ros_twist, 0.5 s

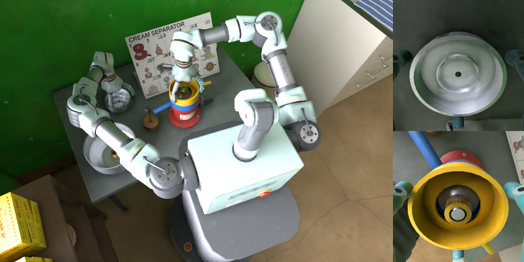R 444 42 202, -1 1 -100, 63 -78 -1, 126, tips 0 -72 147, 62 36 147, -60 34 147. L 612 327 39, -1 0 -100, 84 54 -1, 131, tips 0 74 147, 63 -36 147, -64 -37 147. Base. Camera -196 236 1055, 45 -18 -88, -33 -94 3

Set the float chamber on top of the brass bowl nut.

right_twist: {linear: {x: 0.006, y: -0.103, z: 0.088}, angular: {x: 0.00, y: 0.00, z: -0.33}}
right_gripper: {position: 0.142}
right_thumb: {thumb_x: 0.000, thumb_y: -0.015, thumb_z: 0.000}
right_index: {index_x: 0.015, index_y: 0.007, index_z: 0.000}
right_middle: {middle_x: -0.016, middle_y: 0.010, middle_z: 0.000}
left_twist: {linear: {x: 0.000, y: 0.001, z: -0.004}, angular: {x: 0.01, y: -0.01, z: 0.00}}
left_gripper: {position: 0.121}
left_thumb: {thumb_x: 0.000, thumb_y: -0.011, thumb_z: 0.000}
left_index: {index_x: -0.001, index_y: 0.002, index_z: 0.000}
left_middle: {middle_x: 0.011, middle_y: 0.007, middle_z: 0.000}
cmd_vel: {linear: {x: 0.000, y: 0.000}, angular: {z: 0.000}}
